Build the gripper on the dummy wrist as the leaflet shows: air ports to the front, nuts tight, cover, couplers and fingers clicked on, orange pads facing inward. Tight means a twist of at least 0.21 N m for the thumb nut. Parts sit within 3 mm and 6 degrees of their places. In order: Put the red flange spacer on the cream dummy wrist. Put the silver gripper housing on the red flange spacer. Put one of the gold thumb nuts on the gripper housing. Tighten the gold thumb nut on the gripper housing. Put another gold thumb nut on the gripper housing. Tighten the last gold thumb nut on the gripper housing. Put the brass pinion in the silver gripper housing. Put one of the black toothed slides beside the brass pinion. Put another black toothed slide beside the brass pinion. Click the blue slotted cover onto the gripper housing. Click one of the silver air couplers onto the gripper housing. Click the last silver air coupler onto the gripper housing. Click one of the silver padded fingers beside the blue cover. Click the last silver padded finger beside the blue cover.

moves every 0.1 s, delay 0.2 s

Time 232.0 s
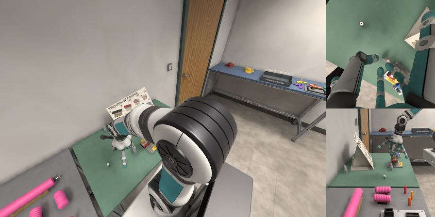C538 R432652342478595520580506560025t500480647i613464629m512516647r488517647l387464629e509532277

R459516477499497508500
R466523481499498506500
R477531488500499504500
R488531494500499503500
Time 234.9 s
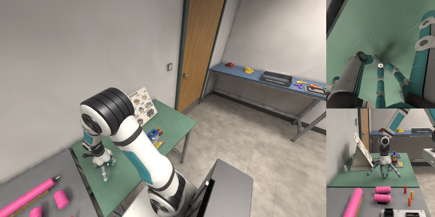C538 R407684332500600500579500562025t500480647i613464629m512516647r488517647l387464629e465543302

Rt500505500m497496500r503496500
Rt500505500m497495500r504495500
Rt500505500m496495500r504495500
Rt500505500m496495500r504495500
Rt500505499m496495499r504495499
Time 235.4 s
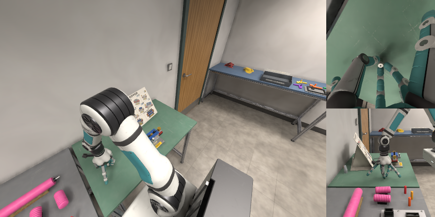C538 R407684332500600500579500562014t500485647i613464629m509512647r491512647l387464629e465543302

Rt500505497i499500501m497496497r503495497l501500501
Rt500513492i495501504m493490492r508490492l505501504
Rt500520486i494502505m489485487r512485487l506502505
Rt500521485i494502505m488485487r512484486l506502505
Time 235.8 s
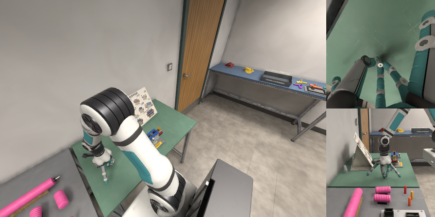C538 R407684332500600500579500562009t500487647i612463630m508510648r492510648l388464630e465543302

Rt500520486i494502505r511484487l506502505
Ri494502505l506502505
Ri494502504m488486489r512484487l506502504
Ri494502504l506502504
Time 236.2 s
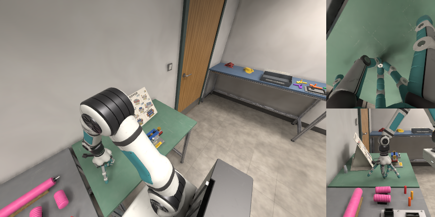C538 R407684332500600500579500562007t500489646i605466636m507508646r492510647l395466636e465543302

Ri494502504m488487489l507502504
Rt500518488i493502504l507502504
R502499501i493502504l507502504
Ri494502503m488486488l507502504
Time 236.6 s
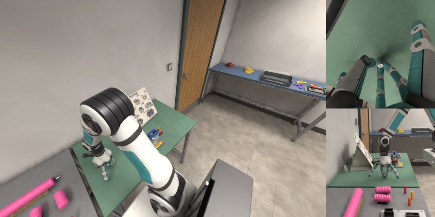C538 R407684332500600500579500562007t500489646i598468641m507509646r493510647l403468641e465543302

Ri495502502
hold
hold
R502489500500500501500
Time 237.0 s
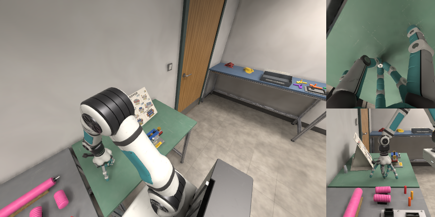C538 R407684333500600500579500562007t500489646i590471644m507509646r492510647l410471645e465543302

R505478502
R512469506502500504500
R520465510504501506500
R530463514505501508500m488487489r513484486
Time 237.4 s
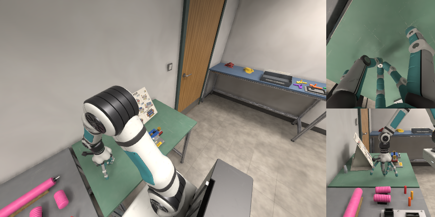C538 R409676334498600501579501562007t500489646i589471645m507509646r492510647l411471645e472539299

R536464517507501510500
R539465519508502510500
R540467519509502508500
R542472521509502505500
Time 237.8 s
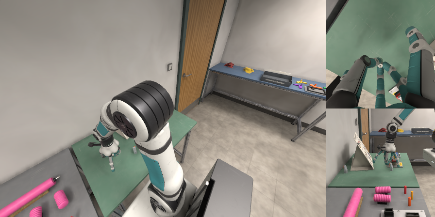C538 R422660341483598511579507560007t500489646i589471645m507509646r493510647l411471645e495533288

R544478523507502503500
R546485525505503499500
R548492526503503496500
R548497527501503494500
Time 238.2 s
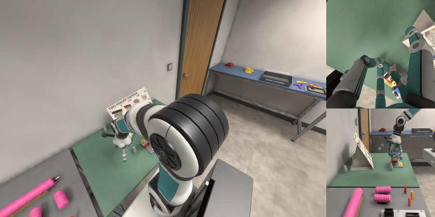C538 R441650351479595522581505558007t500489646i589471645m507509646r493510647l411471645e509533275

R548500527498503492500
R548501527496503491500
R548502528494502490500m487488489
R548503528491502490500
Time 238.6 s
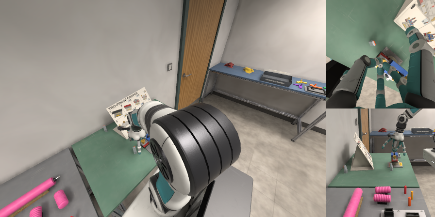C538 R462650362488597521583498555007t500489646i589471645m507509646r492510647l411471645e507533274

R547505528489503490500
R543508525489503492500
R537511522490502494500
R523513513494501496500m489486489
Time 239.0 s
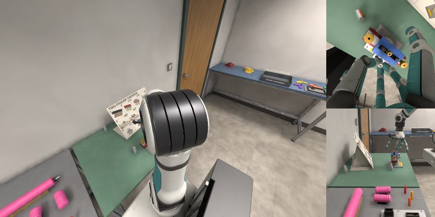C538 R482652372501600506585496553007t500489646i589471645m505510646r493510646l411471645e501532287

R508514505
R501509500499500499500
hold
hold
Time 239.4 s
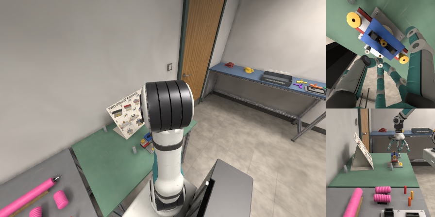C538 R488657375504600500585497552007t500489646i589471645m505510646r493510646l411471645e500533296

Rt499518488m490485489
hold
hold
R500500500
hold
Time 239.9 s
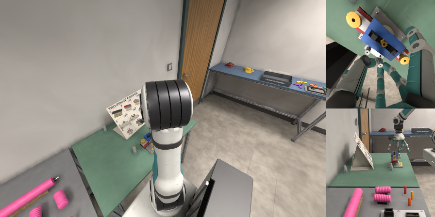C538 R488657376504600500585497552007t500489646i589471645m507509646r493510646l411471645e500533296

R500500500
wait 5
R500501499501500500500
R501503499503500501500
R501504499503500502500
R501504500
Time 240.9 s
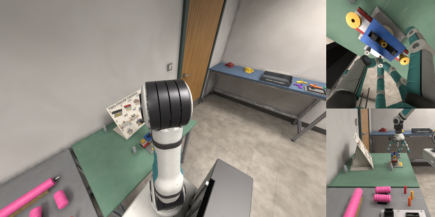C538 R488658375504600501585496552007t500489646i589471645m507509646r493510646l411471645e500533296

R500505500
R500505500
R500505499
R500505500
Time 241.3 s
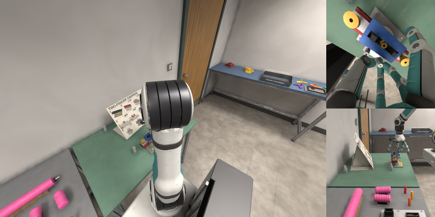C538 R488660375502600503585497552007t500489646i589471645m507509646r493510646l411471645e500533297

R500503500
hold
hold
R501502500
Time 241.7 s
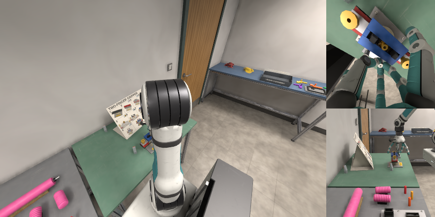C538 R488662375502600503585497552007t500489646i589471645m507509646r493510646l411471645e500533298

R501504500
R500506500
R500507499
R501507499
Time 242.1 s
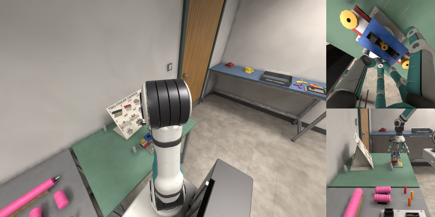C538 R488662376502600503585496552007t500489646i589471645m507509646r493510646l411471645e500533298

R500506500500500500500t499517489m488486488r512483487
R500504500
R500502500
R500500500t499518488m488487489
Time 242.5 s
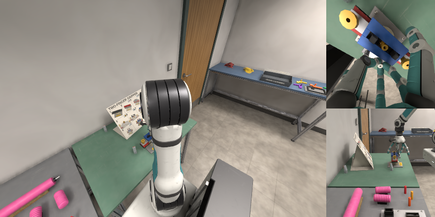C538 R488662376502600503585496552007t500489646i589471645m507509646r493510646l411471645e500533298

R500498500t499518488
Rt499517489r513483487
Rt499517489
Rt499517488
Rt499518488
Rt499514492m491489492r510487490
Rt500505497m497496497r503495497
Rt500499500m501500500r500501500
Rm500501500
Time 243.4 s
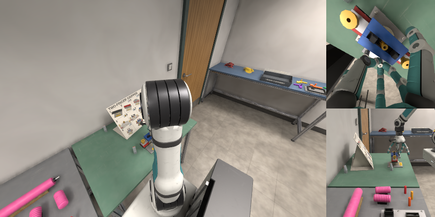C538 R488662375502600503585496552008t500488646i589471645m507510647r492510647l411471645e500533297

Rm500501500r500501500
Rt500500499r500500499
Rt500497499i502499499m502502499r498502499l498500499
Rt500496500m503503499r498503499
Rm502503499
R501499499i509497496m502502500l491497495
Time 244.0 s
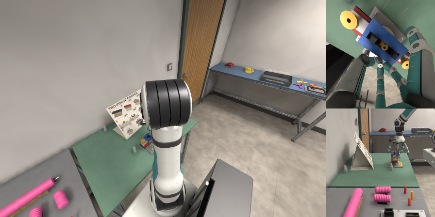C538 R488662376502600503585496552015t500485646i590471644m508512646r490513646l410471645e500533297

Ri512496493m501501501l487495492
Rt500499501i513496492l483494489
Ri512496491l488496491
Rt500499500i510497492l491497492
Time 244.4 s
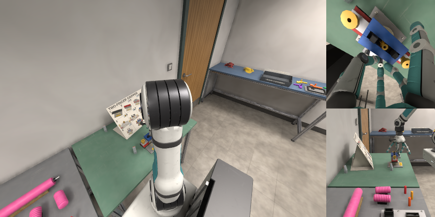C538 R488662375502600503585496552019t500483646i601467638m510514647r489515646l397467638e500533297

Ri507498494l495498495
R500498500t500498500i505499496m501501500r499501501l496499497
R499489499501499500500t500495500m503504500r497504500
R496480498502496501500t500492500m505507500r495506500l499500499
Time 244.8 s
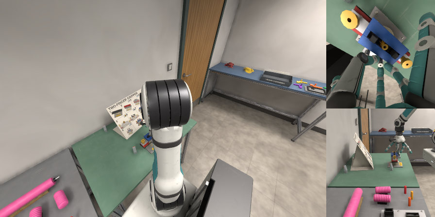C538 R488661375502600503585496552020t500482646i612464630m510515647r489515646l388464630e500533297

R486477492508488502500t500492500m505507500r495506500
R475480487513479503500
R466486482515471503500
R461492481515467502500
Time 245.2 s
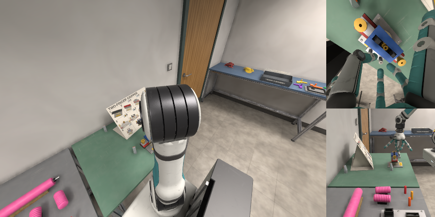C538 R481653373498599514575492566037t500473647i613464629m515521647r484521647l388464629e502532283

R457496480511463499500r500501500
R453500479506460497500
R451505480502459495500
R453511481501461494500
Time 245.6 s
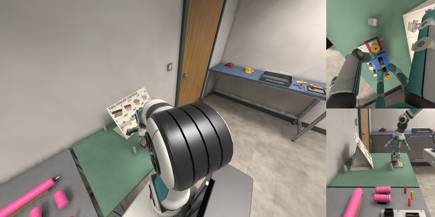C538 R462651365488596527530478593039t500472647i613464629m516522647r484522647l387463629e507533273

R462521484501469495500
R473529488500478497500
R486528494500487499500
R496520498
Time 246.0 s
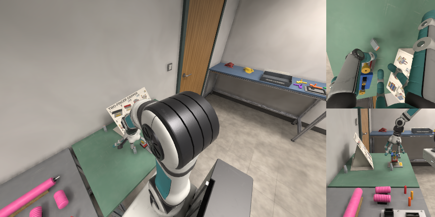C538 R446659357484596522483475595039t500472647i613464629m516522647r484522647l387463629e503532283

R501510500
hold
hold
hold
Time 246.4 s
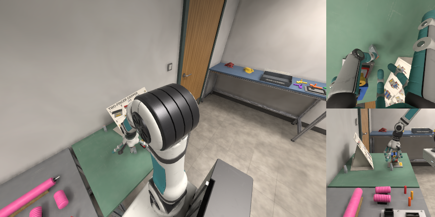C538 R445664357483596521479475595039t500472647i613464629m516522647r484522647l387463629e499532287

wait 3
R501508500496500497500
R502518500492500494500
R504528502488500491500
R505533502486500489500
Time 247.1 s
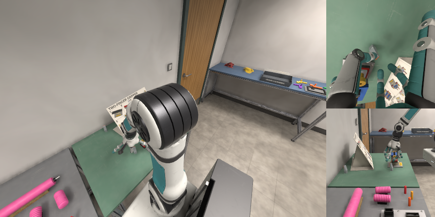C538 R445667357486597518479480596039t500472647i613464629m516522647r484522647l387463629e495533292

R504532502489500491500
R502527501494500495500
R502519499
R501511499
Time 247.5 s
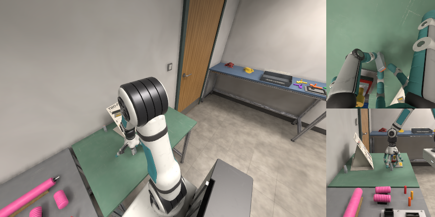C538 R447682357500600500477500597039t500472647i613464629m516522647r484522647l387463629e484538308

R501505499500500500500
hold
hold
hold
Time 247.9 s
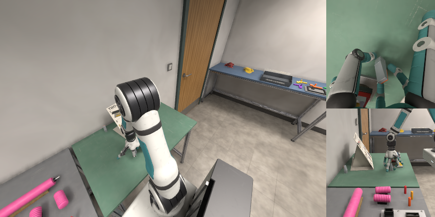C538 R447685357500600500477500597039t500472647i613464629m516522647r484522647l387463629e482539310

hold
Rt500502500m499498500r501498500
Rt500505500m497496500r503496500
Rt500508500m495493500r505493500
Rt500510500m494491500r506491500
Rt500511500m493491500r507491500
Rt500505498i499500501m497496498r503496498l501500501
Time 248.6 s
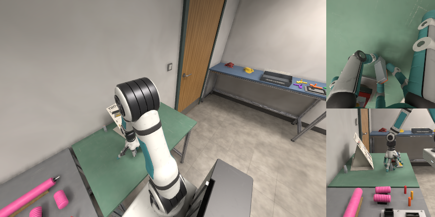C538 R447685357500600500477500597025t500480647i613464629m512517647r488517647l387463629e482539310

Rt500509494i497501503m496494495r505493494l503501503
Rt500514490i494502505m493490492r508488491l505502505
Rt500516490i492502506m493489492r509488491l506502505
Ri494502505m493489493r508487492l506502505
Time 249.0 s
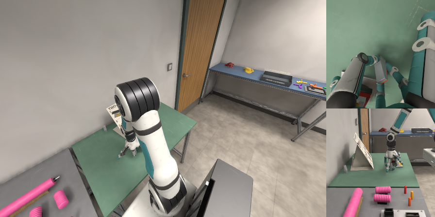C538 R447685357500600500477500597018t500483646i610465632m509513646r490515646l390464631e482539310

Ri494502505l506502505
Ri494502504l506502505
Rt500511495i494502504m496493496r505490495l506502504
R501498500i495501503l506502504
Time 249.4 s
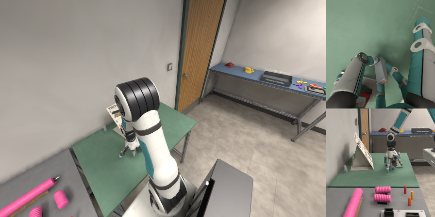C538 R447685357500600500477500597018t500483646i602467638m509513646r490515646l397466637e482539310

R501491500t500511494i494502504l506502504
R501483500i494502504l507502504
R502475500500501500500
R503471501500502500500
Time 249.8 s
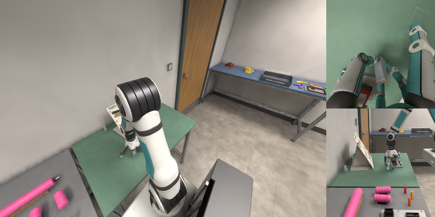C538 R447682357500600500477500597018t500483646i595469643m509513646r490515646l404469642e484538308

R506464503500506500500l503501501
R509458505500510500500i501500499r505489494l503501501
R513454508500515500500t500512493m496492496l503501501
R516453511499519500500t500514492i500500499m495491495r506487493
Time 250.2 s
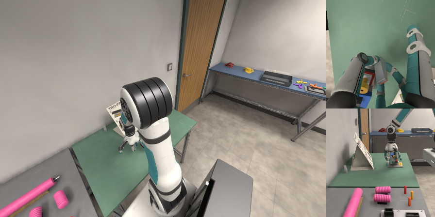C538 R449666358500600500486500599018t500483646i593470644m509513646r490515646l409470644e492534298

R522457515499527499500t500516491i498500501m494490494r507486492
R529465519499535499500t500516490i497501501m494489493r508486491
R534479523500541499500i496501502
R536493524500543499500r507486491
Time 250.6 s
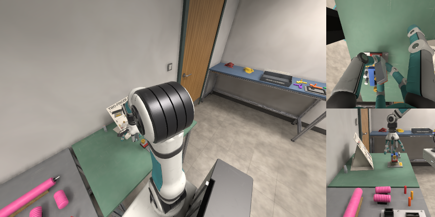C538 R458648364500600499526501597018t500483646i592470644m509513646r490514646l410471645e499532289

R531507520500537499500
R523516516500528499500
R512518509500515499500
R504514503500505499500
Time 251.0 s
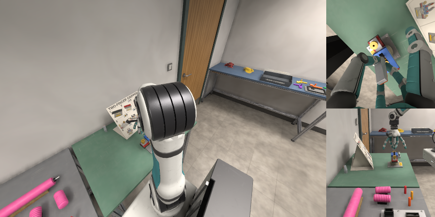C538 R471650373500600498572501569017t500483646i589471645m509513646r490514646l411471645e499533293

R501508499
hold
hold
hold
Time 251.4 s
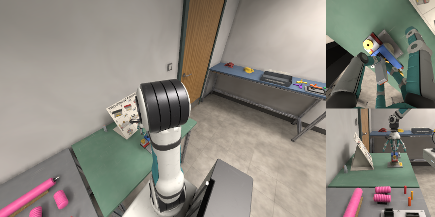C538 R472654373501600498576501566017t500483646i589471645m509513646r490514646l411471645e498533295

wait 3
R500501500
R500503500m495490494r506485491
R500504500500501500500
R500505500
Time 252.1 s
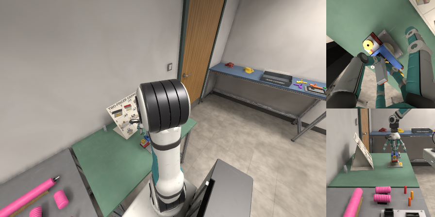C538 R472655374501600498575500566017t500483646i589471645m509513646r490514646l411471645e498533296

R501505500
R501504500
R501504500
R500504500
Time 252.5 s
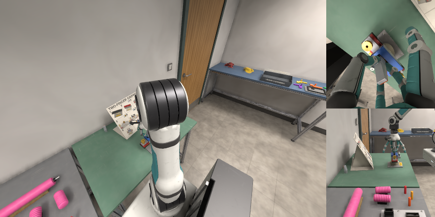C538 R472657374501600498576500565017t500483646i589471645m509513646r489514646l411471645e497533297

R500504500
hold
hold
R501500500m496490494
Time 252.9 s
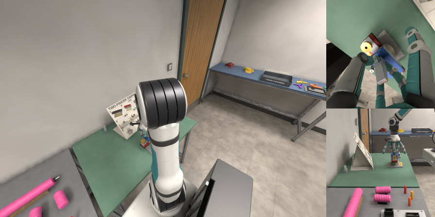C538 R472659374501600498576500565017t500483646i589471645m509513646r489514646l411471645e497534299

hold
Rt500518489m495488494r507484491
Rt500526481i501500499m491482488r512478484
Rt499527480m490481487r513477483
